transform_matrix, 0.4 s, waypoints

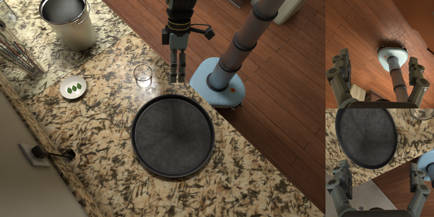R 450 -449 226, 37 3 -93, -93 -9 -37, 104. L 614 241 230, 0 0 -100, 0 -100 0, 104. Camera 787 -495 773, -34 2 -94, -5 100 4
right matrix: 0.093 -0.925 0.368 0.450 -0.996 -0.087 0.034 -0.449 0.001 -0.370 -0.929 0.226; gripper: 0.104
left matrix: 1.000 0.000 0.000 0.614 0.000 -1.000 0.000 0.241 0.000 0.000 -1.000 0.230; gripper: 0.104

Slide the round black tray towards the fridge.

right matrix: 0.093 -0.925 0.368 0.450 -0.996 -0.087 0.034 -0.449 0.001 -0.369 -0.929 0.183
left matrix: 1.000 0.000 0.000 0.614 0.000 -1.000 0.000 0.241 0.000 0.000 -1.000 0.187
